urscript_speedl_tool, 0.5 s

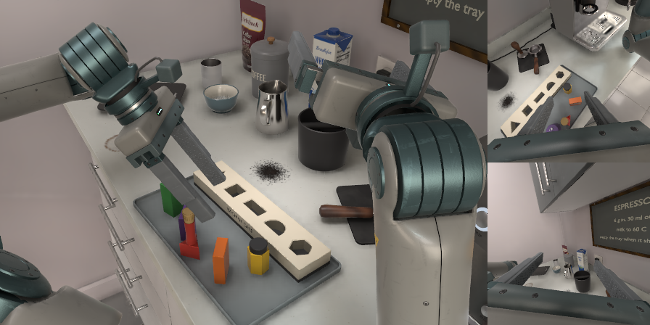R 127 232 551, -3 7 100, 96 29 1, 128. L -58 455 564, 55 83 -8, -15 0 -99, 78. Camera 619, -1 58 82, 100 1 0

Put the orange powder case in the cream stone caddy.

speedl(in_tool([0.000, -0.001, 0.000, 0.00, 0.00, 0.00]), a=5) # right
rq_move(0) # right
speedl(in_tool([0.004, 0.011, 0.011, 0.00, -0.04, -0.01]), a=5) # left
rq_move(100) # left
